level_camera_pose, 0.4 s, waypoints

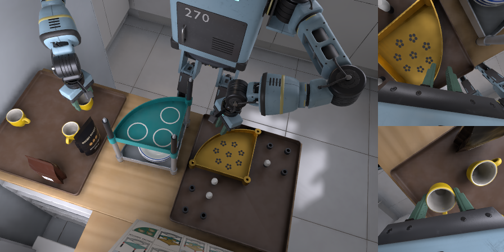R -346 971 618, 0 100 0, -54 0 -84, 60. L 170 989 525, -11 99 -7, -45 2 89, 26. Base. Camera 1931, 4 88 47, 100 -5 0
R414743404500600500446500416060 L543747381489599493455502589026 B500500500

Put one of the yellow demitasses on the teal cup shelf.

R439716397500600500435500424050
